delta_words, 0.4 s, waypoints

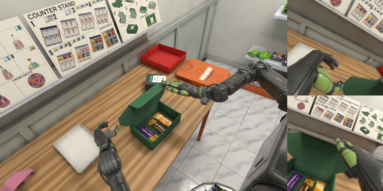R 115 616 592, -58 81 8, -59 -49 64, 30, tips 55 104 74, 27 144 97, 5 153 103, -17 143 100, -40 122 85. L -188 628 450, 29 42 86, 95 0 -32, 40, tips 15 -19 124, 24 -74 125, 6 -74 125, -10 -40 66, -21 -39 59. Base. Camera 816, -4 70 72, 100 6 0

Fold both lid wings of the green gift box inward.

R right 30 up 20 away 70 tipnear 24 ccw 6 tipleft 6 close 3t500499501i500499500m500497503r500503496l500499501 L tipaway 0 close 1t500500500i500500500m500500499r500500500l500500501 B500500500
